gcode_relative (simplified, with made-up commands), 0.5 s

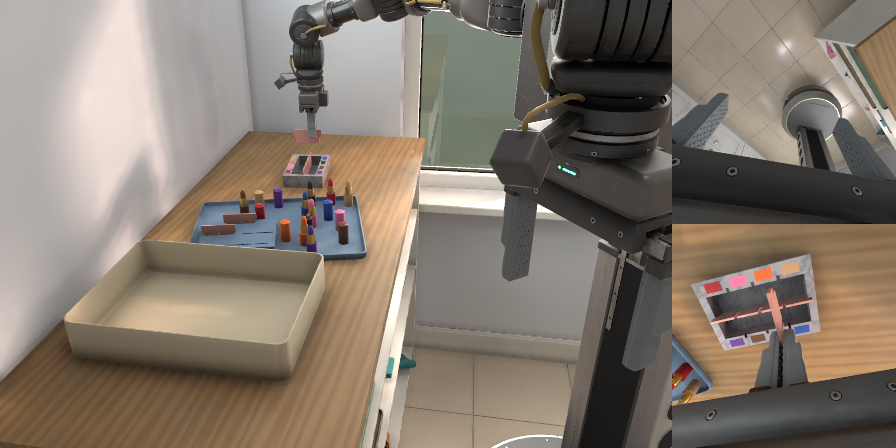R 252 -814 973, 0 0 -100, -53 -85 0, 2. L 562 393 1260, 0 0 -100, 0 -100 0, 110. Base. Camera 868 658 1519, -37 -81 -46, -90 43 -3

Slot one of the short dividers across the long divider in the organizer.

T1 G91 G1 X-0.7 Y-1.0 Z-20.5 A0.0 B0.0 C0.0 S0.0
